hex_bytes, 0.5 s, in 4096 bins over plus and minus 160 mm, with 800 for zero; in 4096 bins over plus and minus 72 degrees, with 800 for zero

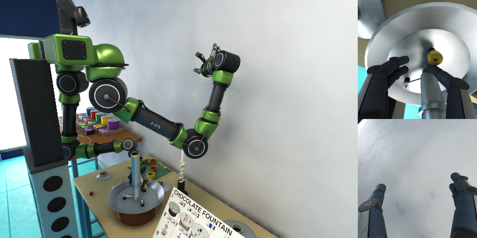R 131 -16 1007, -3 -30 96, 63 -75 -21, 126, tips 0 -75 146, 12 74 147, -12 74 147. L -219 676 974, -6 99 -13, 89 0 -46, 36, tips 0 29 146, 12 -25 147, -12 -25 147. Base. Camera 810, 1 28 96, 100 -2 0

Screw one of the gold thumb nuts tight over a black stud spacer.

7FB7FB80F80080080000080080080080080080080080080090D7BC7DE800800800C598008037FB800800800800800800801805801
